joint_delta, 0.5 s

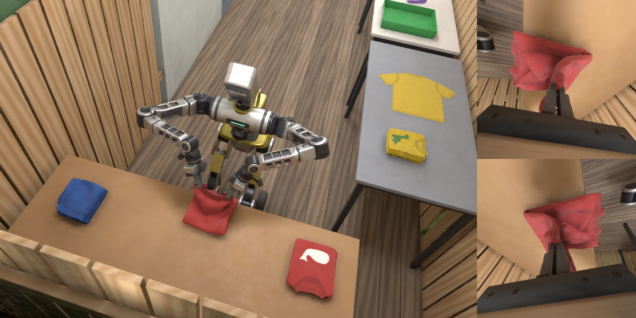R joints 101 41 -87 113 -92 71 -10, 455 -61 928, 34 35 -88, -94 15 -30, 4. L joints 128 40 -120 113 -75 49 -19, 457 81 926, 32 -35 -88, 95 10 31, 4. Torso joints 277. Base. Camera 1342 314 2322, -61 -14 -78, -32 95 7

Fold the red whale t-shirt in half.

R469515460621347476639498 L506521438623299432686499 B500500500
